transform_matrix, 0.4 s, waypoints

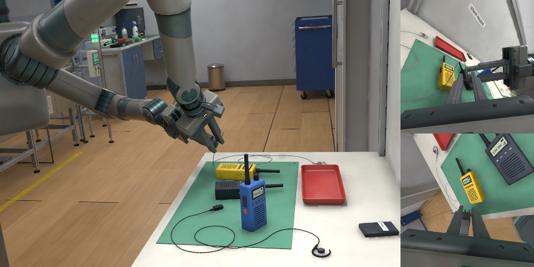R 509 -365 928, 53 34 -78, -82 -1 -57, 24. L 509 -338 930, 17 -96 -23, -54 -29 79, 24. Camera -199 -1467 1336, 49 83 -27, 84 -53 -8
right matrix: 0.199 -0.824 0.530 0.509 -0.939 -0.006 0.343 -0.365 -0.279 -0.566 -0.776 0.928; gripper: 0.024
left matrix: 0.822 -0.543 0.171 0.509 0.007 -0.290 -0.957 -0.338 0.570 0.788 -0.235 0.930; gripper: 0.024

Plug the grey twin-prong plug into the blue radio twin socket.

right matrix: 0.201 -0.827 0.525 0.509 -0.940 -0.011 0.342 -0.365 -0.277 -0.562 -0.779 0.928; gripper: 0.000
left matrix: 0.822 -0.543 0.172 0.509 0.008 -0.291 -0.957 -0.339 0.569 0.788 -0.235 0.930; gripper: 0.000
